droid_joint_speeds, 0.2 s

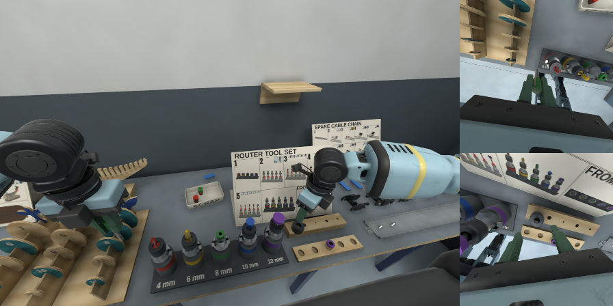R joints 108 68 -111 123 86 -77 -153, 356 -317 144, 0 1 -100, 48 -87 -1, 58. L joints 116 53 -95 129 103 -91 75, 330 211 274, 1 1 -100, -2 -100 -1, 15. Torso joints 513. Base. Head -10 36. Camera 105 -16 605, 80 -15 -58, -18 -98 0

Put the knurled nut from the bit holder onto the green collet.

[-0.37, -0.12, -0.13, -0.16, -0.34, 0.30, -0.30, 0.47, 0.00, 0.00, 0.00, 0.00, 0.00, 0.00, 0.00, 1.00, 0.000, 0.000, 0.000, 0.00, 0.00, 0.00]
